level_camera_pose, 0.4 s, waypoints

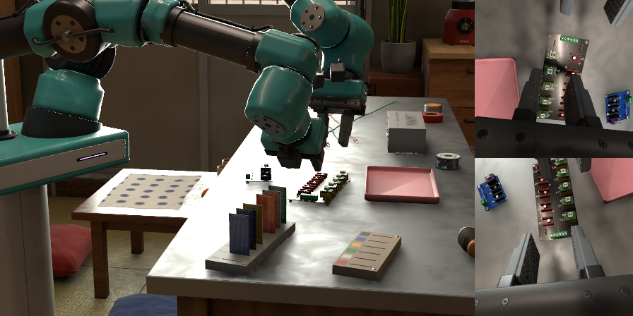R 111 333 1299, 27 63 72, 93 1 -36, 40. L 169 318 1380, -15 91 -38, -93 0 36, 29. Camera 426, 0 25 97, 100 1 0
R528583575527563572593501464040 L542580595485591462407500536029

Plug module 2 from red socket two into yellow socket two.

done
